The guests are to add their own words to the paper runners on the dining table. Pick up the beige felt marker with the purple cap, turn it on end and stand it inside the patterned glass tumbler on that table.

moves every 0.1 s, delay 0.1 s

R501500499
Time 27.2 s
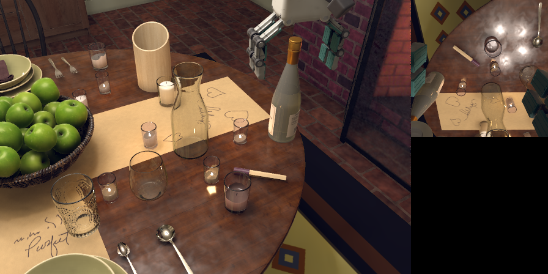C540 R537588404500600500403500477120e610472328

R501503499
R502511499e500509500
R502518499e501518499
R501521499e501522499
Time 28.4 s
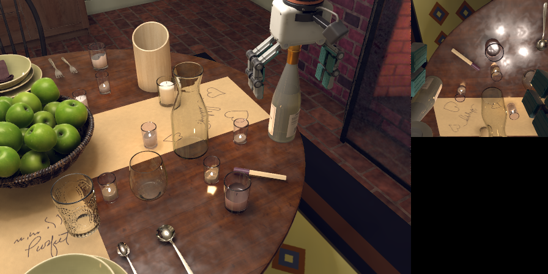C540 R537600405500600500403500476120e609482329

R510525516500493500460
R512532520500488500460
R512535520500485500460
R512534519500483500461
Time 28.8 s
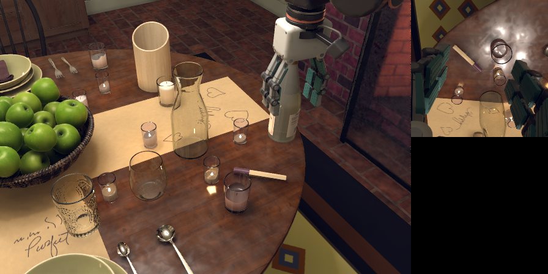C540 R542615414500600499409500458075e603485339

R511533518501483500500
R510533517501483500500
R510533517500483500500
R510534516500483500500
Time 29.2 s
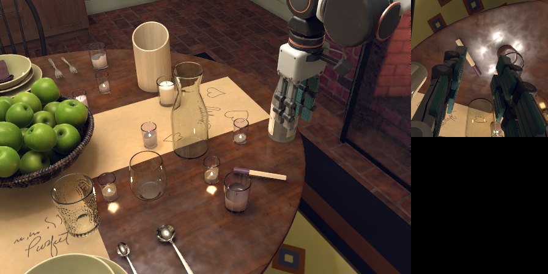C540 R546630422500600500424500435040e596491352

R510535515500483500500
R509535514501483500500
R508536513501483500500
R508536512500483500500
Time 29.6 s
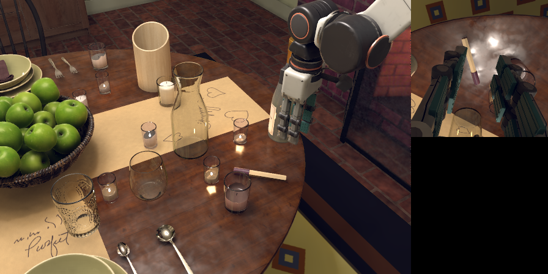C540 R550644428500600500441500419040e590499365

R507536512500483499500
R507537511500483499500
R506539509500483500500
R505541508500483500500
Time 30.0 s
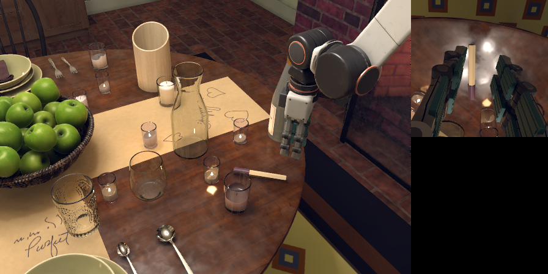C540 R552661433500600500465500406040e585511378

R504543506500487500500
R504543504500493500500
R503535502500497500500
R502524501
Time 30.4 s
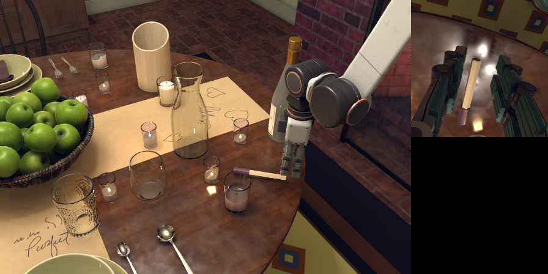C540 R553679435500600500478500402040e580525389

R501511500
hold
R501500499
hold
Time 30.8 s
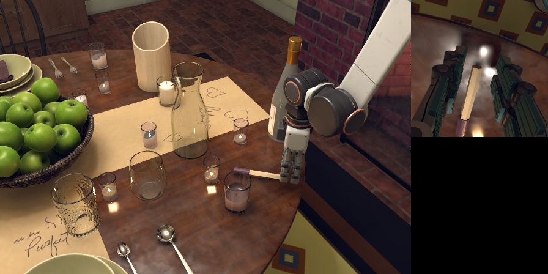C540 R553682435500600500478500402040e580527390

hold
hold
hold
hold
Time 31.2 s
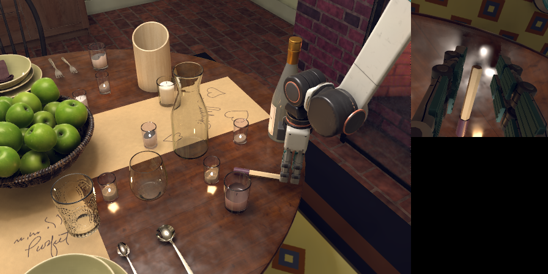C540 R553682435500600500478500403040e580527390

hold
R502502499
R502504499
R501506499
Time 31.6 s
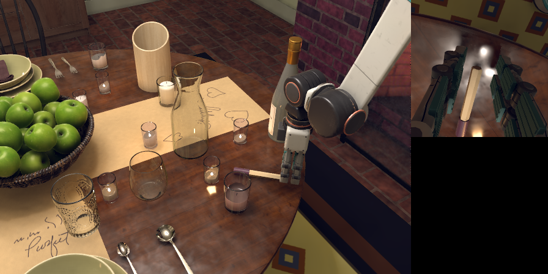C540 R554683435500600500478500403040e579528390

R501506499
R501505499500501500500
R501505499
R501506499
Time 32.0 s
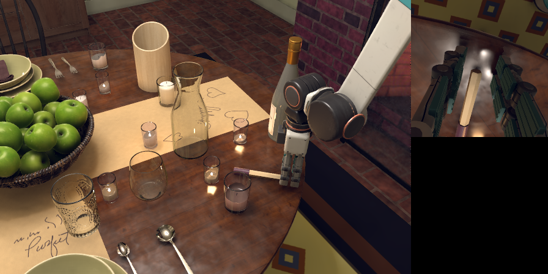C540 R554685435500600500477500403040e579530391

R501506500
R501506500
R501506499
R501506499
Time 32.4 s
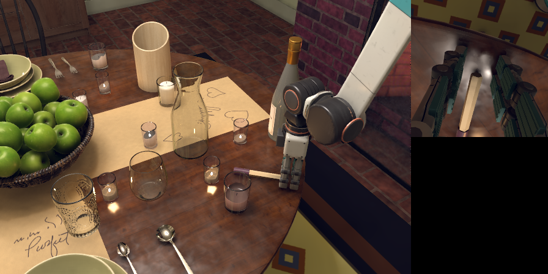C540 R554688435500600500477500403040e578532393

R501506499
R501500500
hold
R501501499
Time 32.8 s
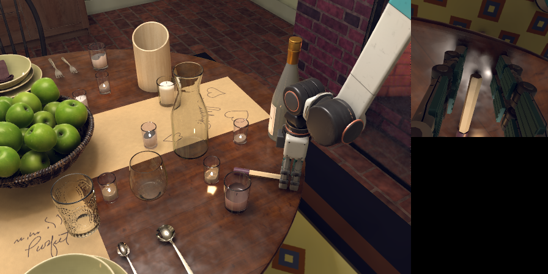C540 R554688435500600500477500403040e578533393

hold
hold
hold
R501500500500500500460
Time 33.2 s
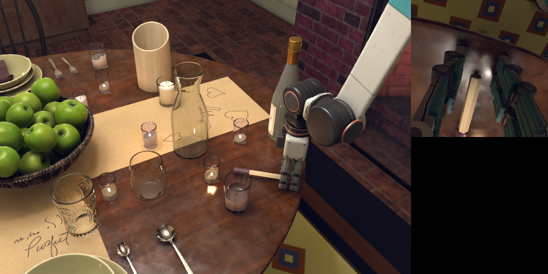C540 R554688435500600500477500403040e578533393

hold
hold
R501501499
hold
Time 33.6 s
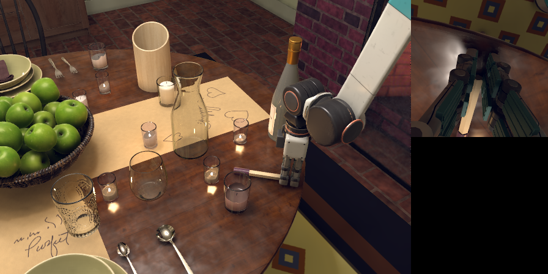C540 R554688435500600500477500403013e578533393

hold
R501498499
R501490499
R501481499
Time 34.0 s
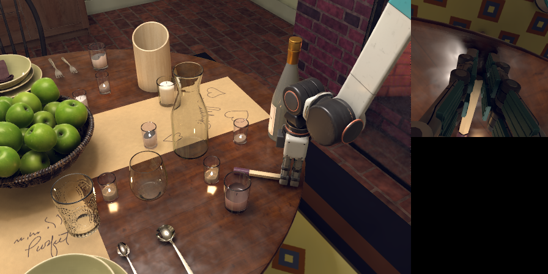C540 R554686435500600500477500403013e579531392

R501469499
R501462500
R501468499
R501479499
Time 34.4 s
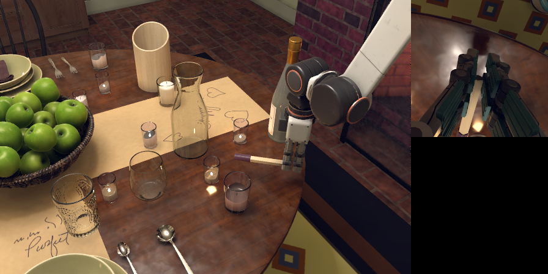C540 R554672435500600500477500403013e583519385

R501490500
hold
hold
hold
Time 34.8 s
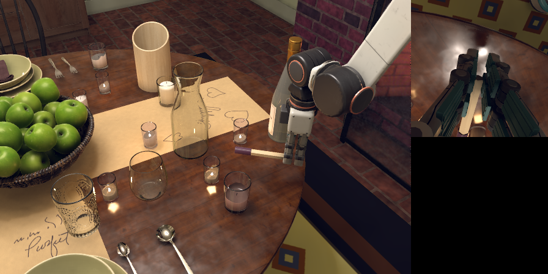C540 R554669435500600500477500403013e584517383

R501490499
R499478499
R494465497
R485457495
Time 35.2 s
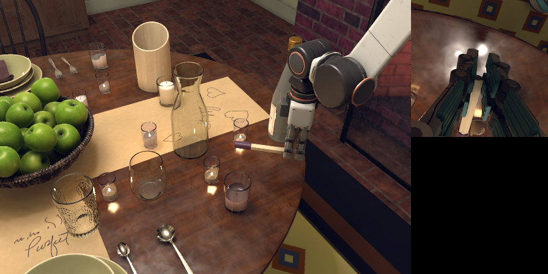C540 R551657435501600499477500403013e586510378

R474459491498504500500
R465465488494508500500
R464473489491511500500
R468480490489513499500
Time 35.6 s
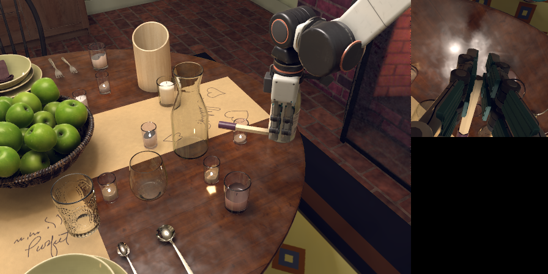C540 R537642430501599489464490407013e585504368

R471485490487514499500
R473487490487514499500
R474488491487514499500
R474488491487515499500
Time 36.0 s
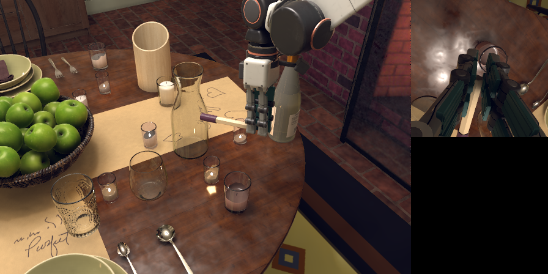C540 R526637427500596472447476418013e581507370

R474488491488515499500
R474488490488515499500
R474489490487514499500
R474490491487514499500
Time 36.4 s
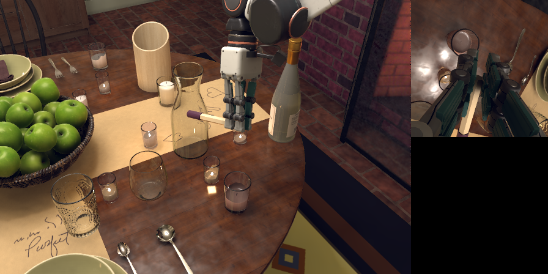C540 R513631423494589455430464438013e577512374

R473490492488515499500
R473489491488515499500
R473490490488514500500
R472490491487515500500
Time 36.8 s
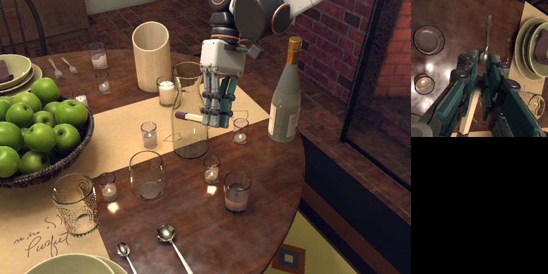C540 R499626419483578440417456466013e574517376

R472491491487515499500
R473491491488514499500
R473492491488514499500
R472492491487515499500
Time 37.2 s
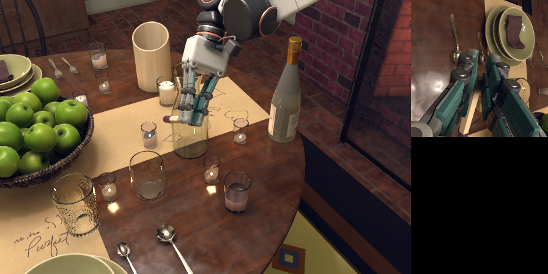C540 R486622415471567431411455494013e570521379

R472492491487515499500
R472492491488515499500
R472493491488515499500
R472494491488515499500
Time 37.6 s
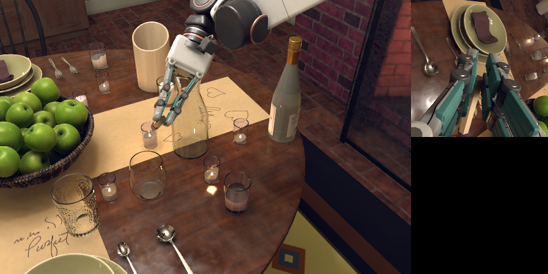C540 R473618411456554428412459522013e567525379

R471495491488515500500
R471496491488515499500
R472496491488515499500
R472496491488515499500
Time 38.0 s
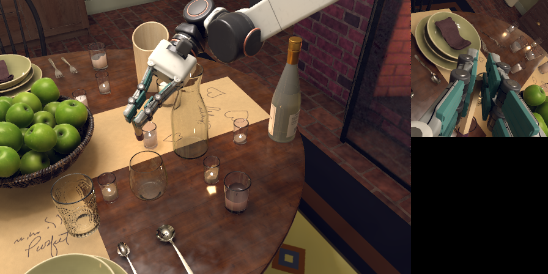C540 R461616408443543430418466545013e564527379

R471497492488515499500
R471498492488515499500
R471499491488515499500
R471500491488515499500
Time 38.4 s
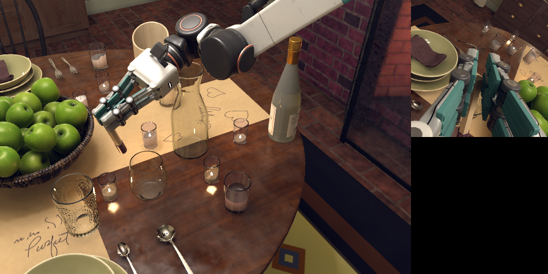C540 R446615404428531438432481570013e560529377

R471501491488515499500
R468502491488515499500
R463504490489514499500
R459506488491513499500
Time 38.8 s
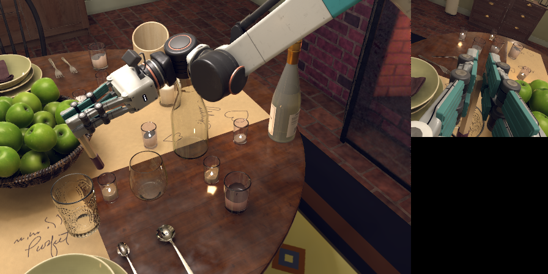C540 R432616401418523448446495584013e554532373

R464507489494509499500
R476506492
R489503497
R498501499
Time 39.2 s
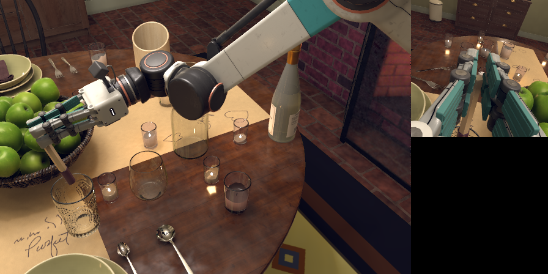C540 R420618398414521453452500588013e549537370

hold
hold
hold
R501500499
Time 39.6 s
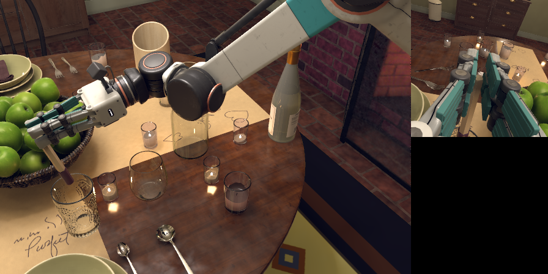C540 R420618397414521454452500588013e549537370

R501504499
R501513499
R501522499
R501529499
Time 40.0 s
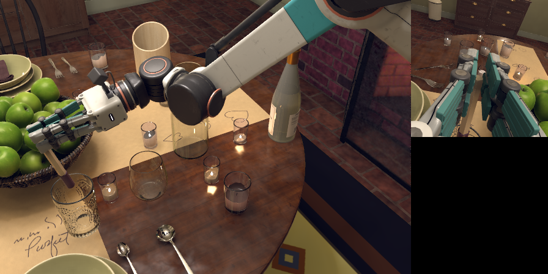C540 R420624397414521454452500588013e548540371

R501532499
R501533499
R501534499
R501534499
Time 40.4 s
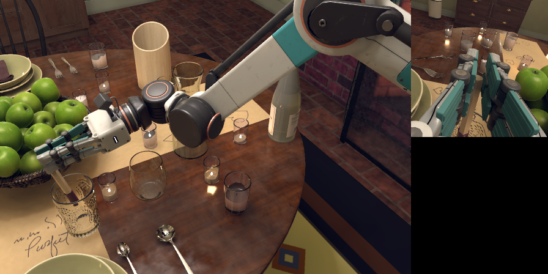C540 R420640397414520454452500588013e544552374

R501531499
R501527499
R501521499
R501514499
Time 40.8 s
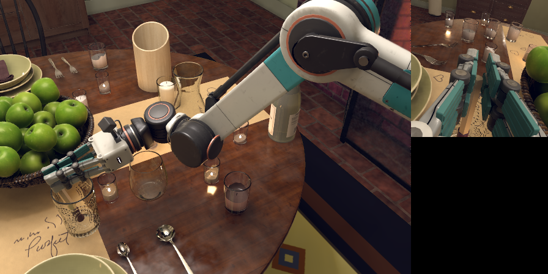C540 R420651397414520453452500588013e542562376

R501508499
hold
hold
hold
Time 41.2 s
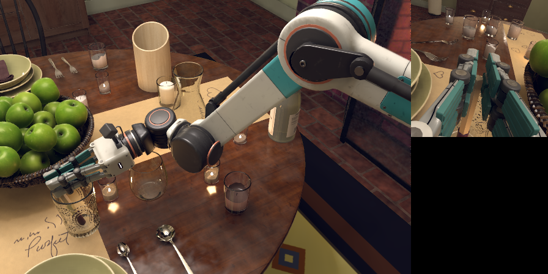C540 R420652397414520454452500588013e541563376

R501500500500500500500
hold
hold
R501500499
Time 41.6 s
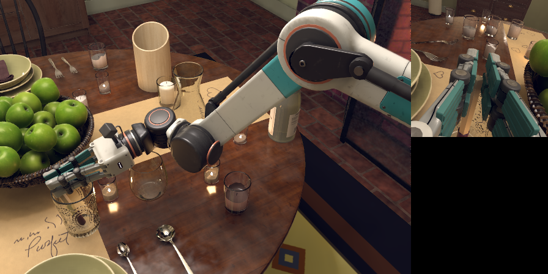C540 R420652397414520453452500588013e542563376

hold
hold
hold
hold
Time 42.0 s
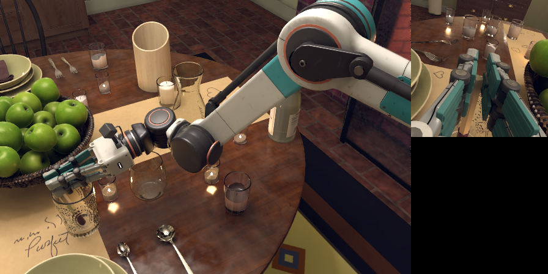C540 R420652397414520454452500588013e541563376

R501500500500500500519
hold
hold
hold
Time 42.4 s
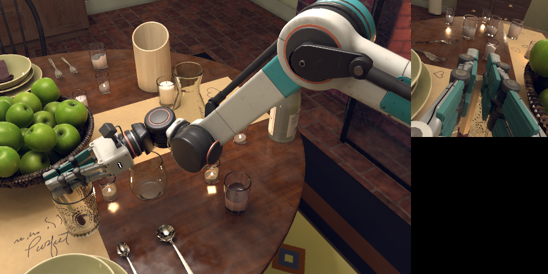C540 R420652397414520453452500588013e542563376

hold
hold
R502499499
hold
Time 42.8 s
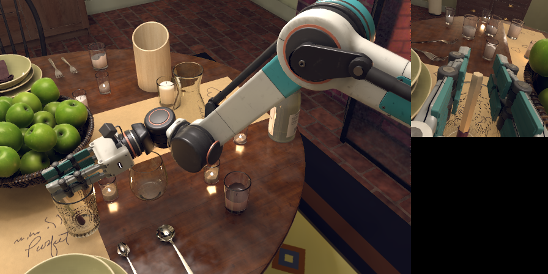C540 R420652397414520453452500588032e542563376

R502498499
R503493501
R506485503
R513475506
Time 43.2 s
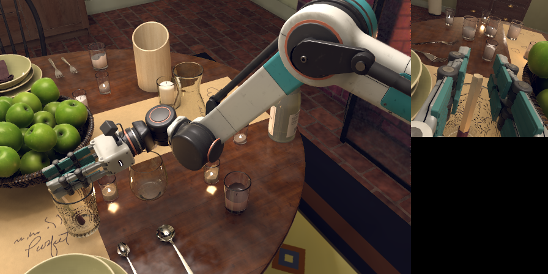C540 R421649398414521454453500588032e543560376

R520467509
R524467511
R525471512
R520479510
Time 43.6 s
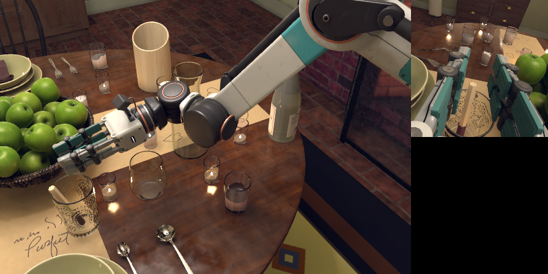C540 R431635403414521454453500588032e549546377

R514487507
R507494502
hold
hold
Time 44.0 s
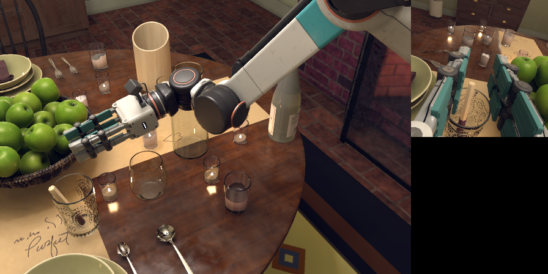C540 R434631405414521454452500588032e552542378

hold
hold
hold
hold
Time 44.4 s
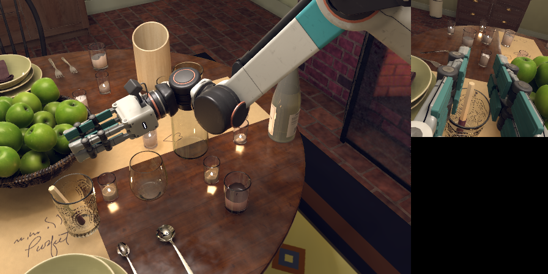C540 R434631405414520454452500588032e552543378

hold
hold
hold
hold
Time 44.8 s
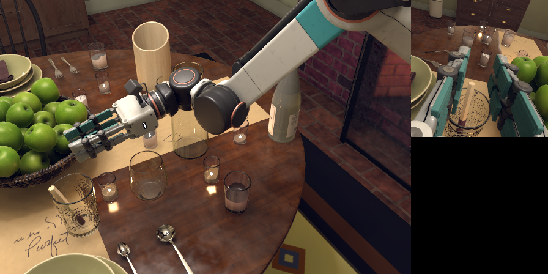C540 R434631405414520454452500588032e552543378

hold
hold
hold
hold
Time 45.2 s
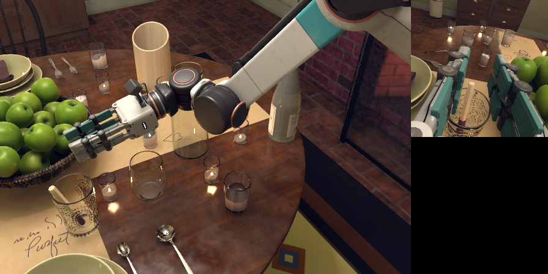C540 R434631405414520454452500588032e552543378

hold
hold
hold
hold
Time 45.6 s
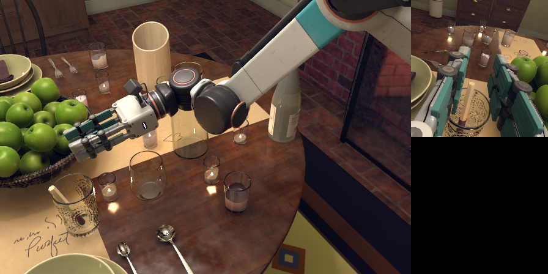C540 R434631405414520454452500588032e552543378

done
